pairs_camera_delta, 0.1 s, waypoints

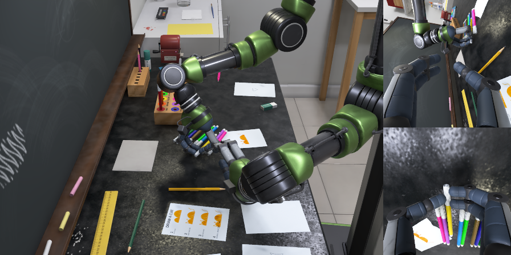R 21 75 1228, 6 87 48, -89 -17 43, 4, tips 0 -10 129, 12 11 130, -12 11 130. L 70 67 968, -33 -37 87, 14 89 43, 22, tips 0 20 146, 12 -19 147, -12 -18 146. Base. Camera 734, -2 -84 -54

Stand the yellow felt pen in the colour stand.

R: position x=-4 y=-43 z=-11 rotation rx=-5.7 ry=-3.3 rz=+8.2 grip=-4 thumb thumb_x=+0 thumb_y=+3 thumb_z=-1 index index_x=+0 index_y=-1 index_z=+0 middle middle_x=+0 middle_y=-2 middle_z=-1 | L: position x=+1 y=-1 z=+0 rotation rx=+0.0 ry=+0.0 rz=-0.1 grip=-1 thumb thumb_x=+0 thumb_y=-1 thumb_z=+0 index index_x=+0 index_y=+0 index_z=+0 middle middle_x=+0 middle_y=+0 middle_z=+0 | base forward=+0 left=+1 turn_left=+0.0
